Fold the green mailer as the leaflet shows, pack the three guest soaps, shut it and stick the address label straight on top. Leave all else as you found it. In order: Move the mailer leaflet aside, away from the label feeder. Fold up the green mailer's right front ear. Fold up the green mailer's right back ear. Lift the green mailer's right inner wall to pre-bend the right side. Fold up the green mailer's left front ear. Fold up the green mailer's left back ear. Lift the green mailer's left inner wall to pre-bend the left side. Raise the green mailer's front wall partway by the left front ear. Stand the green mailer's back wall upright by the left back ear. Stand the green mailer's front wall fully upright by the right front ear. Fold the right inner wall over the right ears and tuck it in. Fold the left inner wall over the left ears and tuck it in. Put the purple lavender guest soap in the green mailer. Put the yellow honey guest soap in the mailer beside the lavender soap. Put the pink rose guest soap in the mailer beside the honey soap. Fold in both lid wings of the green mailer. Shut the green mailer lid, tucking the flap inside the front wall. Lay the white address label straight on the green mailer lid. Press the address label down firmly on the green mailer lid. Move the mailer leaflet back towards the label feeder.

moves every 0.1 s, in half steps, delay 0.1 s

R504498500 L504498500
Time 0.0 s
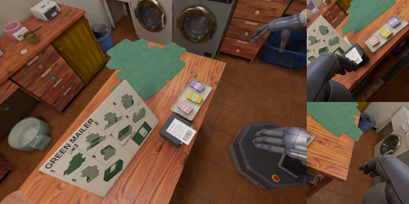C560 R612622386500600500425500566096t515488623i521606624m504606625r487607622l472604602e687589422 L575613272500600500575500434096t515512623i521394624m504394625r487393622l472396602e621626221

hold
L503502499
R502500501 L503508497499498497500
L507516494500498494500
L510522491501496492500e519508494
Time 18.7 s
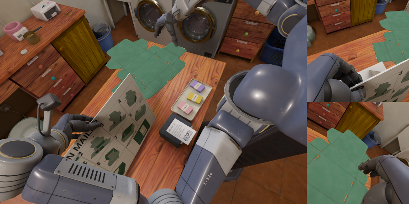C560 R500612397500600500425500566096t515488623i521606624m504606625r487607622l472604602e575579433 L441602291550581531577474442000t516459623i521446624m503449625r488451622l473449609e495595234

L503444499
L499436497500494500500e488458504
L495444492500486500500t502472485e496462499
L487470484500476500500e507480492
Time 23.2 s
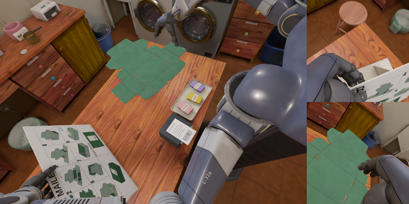C560 R500612397500600500425500566096t515488623i521606624m504606625r487607622l472604602e575579433 L401620260499571571570450551007t516465624i524442624m506443626r488444622l473444609e496594233

Lt499518500i497478500m499481498l500480500
Li497490500m498491498r500490500l500487500
Lr500493500l500493500
Lt500502500l500497500
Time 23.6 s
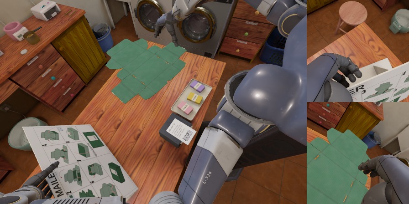C560 R500612397500600500425500566096t515488623i521606624m504606625r487607622l472604602e575579433 L401620260499571571570450551047t515483624i522420625m504421625r488425622l472421609e496594233

hold
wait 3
L503496499
L498484495
L493472491
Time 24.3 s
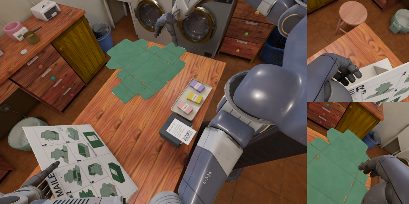C560 R500612397500600500425500566096t515488623i521606624m504606625r487607622l472604602e575579433 L400620260499571571569450551048t515485624i522421625m504422625r488421622l472419609e495593233

L488460487
L483448483
L478438479
L479440477
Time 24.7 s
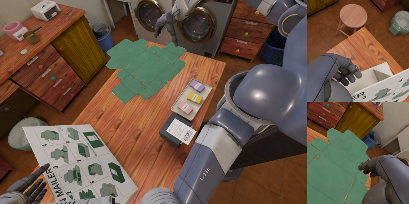C560 R500612397500600500425500566096t515488623i521606624m504606625r487607622l472604602e575579433 L396610256499571571570450551048t515485624i522421625m504422625r488421622l472419609e490585237

L488460487
hold
hold
hold
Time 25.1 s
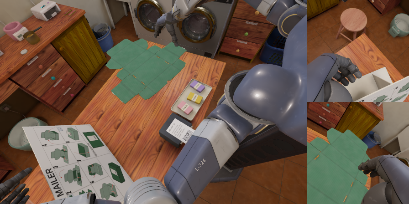C560 R500612397500600500425500566096t515488623i521606624m504606625r487607622l472604602e575579433 L394604254499571571570450551048t515485624i522421625m504422625r488421622l472419609e487581240

L503498499
hold
Lt500501500i499499501m500501500
Lt500506501i498492502m500512495r500506498l500501500
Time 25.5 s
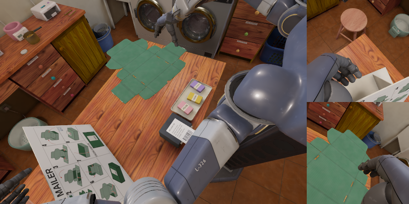C560 R500612397500600500425500566096t515488623i521606624m504606625r487607622l472604602e575579433 L394604253499571571570450551048t515485624i522421625m504422625r488421622l472419609e487580240

Lt500516501i496484501m501528479r501523487l503516497
Lt500522499i495478498m502532460r502535468l506537482
Lt501520498i496482497m502519462r502531455l506539460
Lm501507476r502514460l504522455
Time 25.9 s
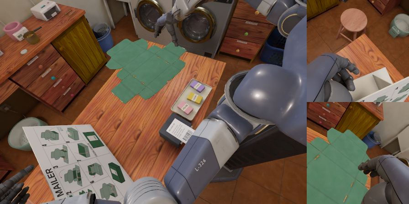C560 R500612397500600500425500566096t515488623i521606624m504606625r487607622l472604602e575579433 L394604253499571571569450551061t515503625i517401625m505454593r489453598l476449599e487580240

Lt500506499m500501489l501504472
Lm500501494l500499490
Lr500500498l500499497
Rm500499500 Lr500500499l500500498
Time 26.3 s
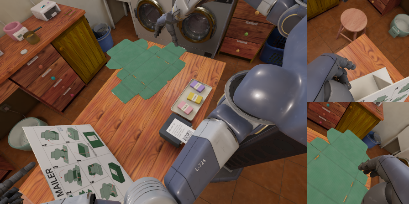C560 R500612397500600500425500566096t515488623i521606624m504606625r487607622l472604602e575579433 L394604254499571570569450551072t515513623i515395624m506456575r490460567l479461561e487580240

Ri498500500m500485500r500492501l500499501
Ri496500500m500453485r500462496l502480507
Ri495500500m501445465r502437471l505448498
Rm502459453r502447450l507438471
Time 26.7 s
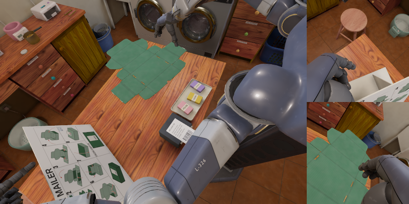C560 R500612397500600500425500566086t515488623i518605624m504572618r487580621l473591608e575579433 L394604254499571571569450551072t515513623i515395624m506457575r490460566l479461560e487580240

Ri498500500m502483465r502475452l505460452
Rl502487464
Rl500500483
Rm500500498r501500498
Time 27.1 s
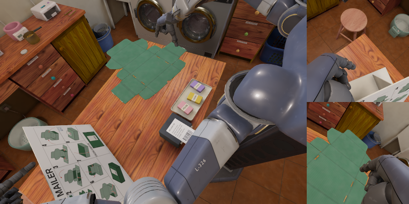C560 R500612397500600500425500566072t515488623i515605624m506544575r490540568l478538564e575579433 L394604253499571571569450551072t515513623i515395624m506457575r490460566l479461560e487580240

R504500501t500502501i500498501m500500499r501500498l500501497 L506496502499502502500t500496501i499506501
R509516510499492502500t500510501i500490501r500500499 L514488518500510506500t500487502i499516501
R515536523501484503500t500512501i500488501 L524478539498522512500t500486501i500516497
R519552535500476504500t500513501i500488499 L531470554499530515500t500488501i500513492e515506482
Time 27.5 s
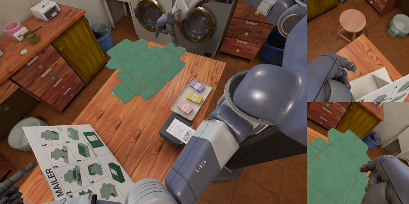C560 R501615398500600500422500563064t515492624i515598625m506544574r490540566l478539560e579582436 L395603256501571570574452548059t515506624i515407625m506457575r490460566l479461560e489582238

R523562541502472507500i500488489l501500500 L533466560498532516500i501512483
R527566542502470507500i500486483e586552527 L533466560498534516500i500504492
R525568542502468507500t500501497e589550519 L533466560498534516500t500500497i500503492
R523568541502468507500t500505493e586552509 L532468557498534516500t500496493i500501496
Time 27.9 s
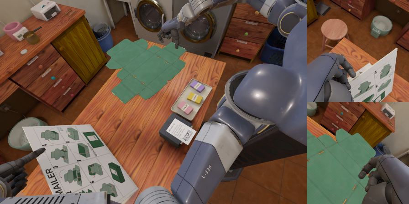C560 R505628407495600501411496544043t515504625i516579612m506544574r490540566l479539560e597593441 L402596269509573567589463528043t515496625i515420612m506457575r490460566l479461560e492584235

R525568542502468507500t500510486i500500498e585548502 L532468557498534516500t501491486
R524568543502468507500t501511490i500499500 L531478559498534516500t501489488i500502500
R523570545500468506500t500511501i501492498m500500498r500500498l500500498 L532492562500534517500t500490499i501508498m500500498r500500498l500500498
R523570545500468506500t499497503i500500499m500500501r501500500l500500499 L533514560500532517500t499503501i500500499m500500499r500500499l501500500
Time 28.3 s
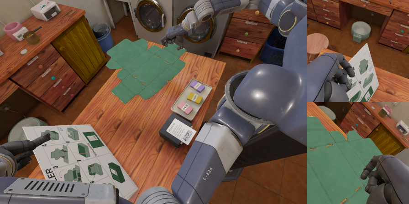C560 R509644416491600500403491521031t516515613i516578608m506544574r490540566l479539560e615603441 L408591282517576563597475505031t516485612i516422608m506457575r490460566l479461560e492587235

R524568543502468507500t500499493i500502500m500500501r500500501 L533536560497532518500t500500495i500498500
R525568542502468505500t500498491m500500501r500500501l500500501e542512490 L531548559497534518500t500501492m500500501r500500501l500500501
R525566542502468505500e529510492 L531552559498534516500
R521560540502472507500t500500497e521522489 L533554560498534516500
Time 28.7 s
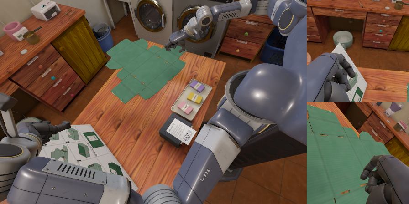C560 R514659426487599498401487497030t516515609i516578608m506544575r490540566l479539559e625607438 L415599295521580556597488480030t516484609i516422608m506457574r490460566l479461560e493598236

R519554535502474507500 L533554560498532516500t500500499
R515542527502478505500 L533552560498532516500e503542514
R512532520503482503500 L533552560498534516500e502538516
R508518512 L534552558498534516500e501538520
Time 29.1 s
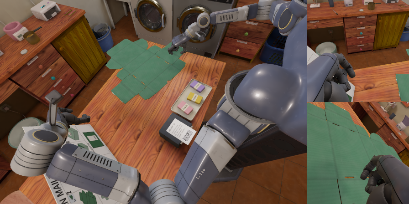C560 R517670433483598496404483480030t516515607i516578608m506544574r490540566l478539560e627614435 L422611308524584549590500456030t516484607i516422608m506457574r490460566l479461560e494608239

R505506504500496500500 L533552560498532516500e500538522
L533552560498532516500
L533552560498534516500
L533552560497534518500
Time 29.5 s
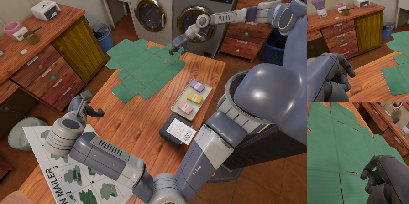C560 R518672434483598496404482477030t516515607i516578608m506544574r490540566l478539560e627615434 L429624321525588541575509435030t516484607i516422608m506457574r490460566l479461560e494616245

L534552558497532518500
R503500499 L534552558498532516500e497524525
L535552560498534516500e494520528
L534554558498534516500e495520530
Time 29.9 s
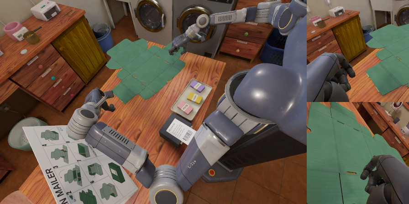C560 R518672434483598496404483477030t516515607i516578608m506544574r490540566l478539560e627615434 L436636334523592533555516418030t516484607i516422608m506457574r490460566l479461560e493622250

L534554558498532516500
L534552558498532516500
L533552560497532518500
L533552560497532518500
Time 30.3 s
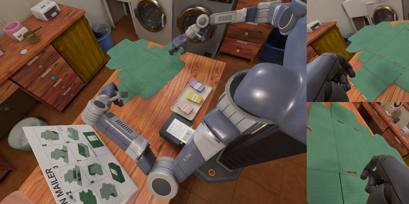C560 R518672434483598496404483477030t516515607i516578608m506544574r490540566l478539560e627615434 L442648347518595526530520407030t516484607i516422608m506457574r490460566l479461560e492626258

L535552559498534516500e486510535
L534554558498534516500e486508537
L534552558498532516500e488508543
L534550556498532516500e488506543
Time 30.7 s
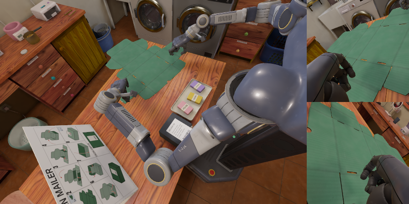C560 R518672434483598496404483477030t516515607i516578608m506544574r490540566l478539560e627615434 L449660360512597520502520402030t516484607i516422608m506457574r490460566l479461560e489629267

L531548553498530516500e488504543
L527540542499524513500e492504538
L519530533500518511500
L513518518500512506500
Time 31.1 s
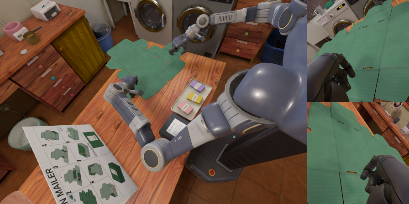C560 R518672434483598496404483477030t516515607i516578608m506544574r490540566l478539560e627615434 L455670370506598517480518404030t516484607i516422608m506457574r490460566l479461560e487629275

hold
hold
hold
hold
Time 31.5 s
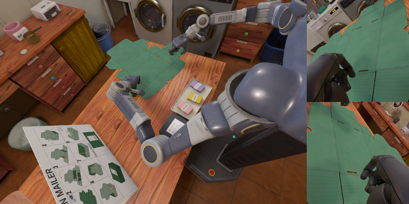C560 R518672434483598496404483477030t516515607i516578608m506544574r490540566l478539560e627615434 L456672372504599517476517404030t516484607i516422608m506457574r490460566l479461560e487630275

hold
hold
R503498499 L498500499
hold
L501498498
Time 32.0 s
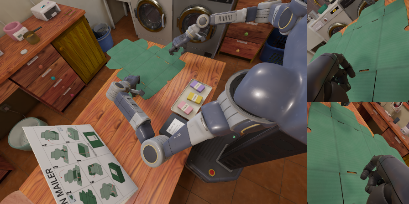C560 R518672434483598496404483477030t516515607i516578608m506544574r490540566l478539560e627615434 L455672372504598517476517404030t516484607i516422608m506457574r490460566l479461560e487629276

hold
hold
R503516499 L503516499
R502534501 L504534501
R502540501 L504540501
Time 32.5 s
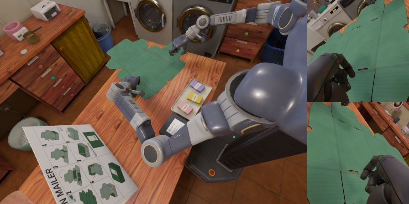C560 R518676434483598496404483477030t516515607i516578608m506544574r490540566l478539560e627617433 L456676372504599517476517404030t516484607i516422608m506457574r490460566l479461560e488631276

R502536501 L502538501
R501528498 L501530498
R501520498 L501520498
R503510499 L503510499
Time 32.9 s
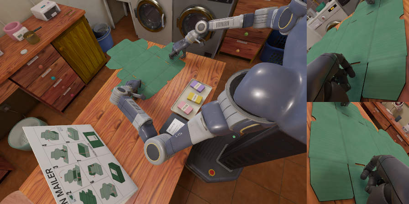C560 R518682434483598496404482477030t516516607i516578608m506544574r490540566l478539560e626621431 L456682372504598517476517404030t516484607i516422608m506457574r490460566l479461560e490633278

hold
hold
R496506494e494498504 L505506504
R491504490 L510504508
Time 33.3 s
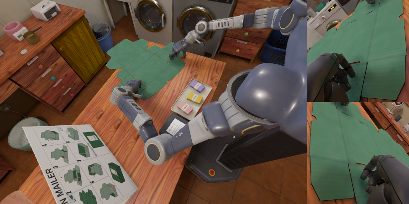C560 R518682434484599496404483477030t516516607i516578608m506544574r490540566l478539560e625620432 L456682372504599516476517404030t515484607i516422608m506457574r490460566l479461560e489633278

R490504488 L513502511t501501500
R494502487 L514502508e501500498
R509502482 L526502493e511506483
R526502478499498502500 L540502479501496498500t502501500e527516469
